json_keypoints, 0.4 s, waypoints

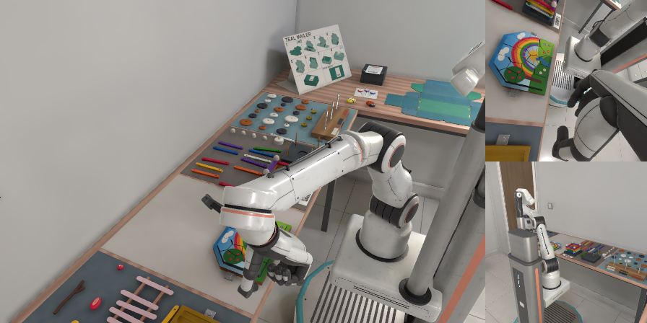R 278 503 106, 8 24 -97, -35 -90 -26, 28, tips 23 32 155, 23 101 156, 9 62 105, -14 57 93, -30 56 84. Camera 88 960 787, 38 -73 -57, -89 -46 -1
{"arm": {"points": [268.3, 473.4, 222.2, 286.3, 524.3, 112.4, 269.6, 480.9, 100.1], "thumb": [23.1, 32.3, 154.6], "index": [23.2, 101.2, 156.1], "middle": [8.9, 62.1, 105.0], "ring": [-14.0, 57.2, 93.5], "little": [-30.5, 55.5, 84.3]}}

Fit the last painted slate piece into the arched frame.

{"done": true}
